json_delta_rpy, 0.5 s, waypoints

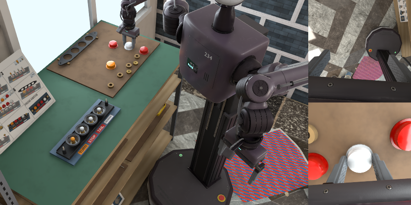R -1 -663 29, 0 0 -100, 41 -91 0, 46. L 339 381 409, 0 0 -100, 0 -100 0, 110. Base. Camera 889 632 1247, -44 -51 -74, -79 61 5

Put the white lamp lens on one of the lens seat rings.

{"right": {"position": {"x": 10.5, "y": 9.2, "z": 27.0}, "grip": 0.37}, "left": {"position": {"x": 0.0, "y": -0.3, "z": 0.1}, "rotation": {"roll": -0.1, "pitch": 0.0, "yaw": 0.0}}}
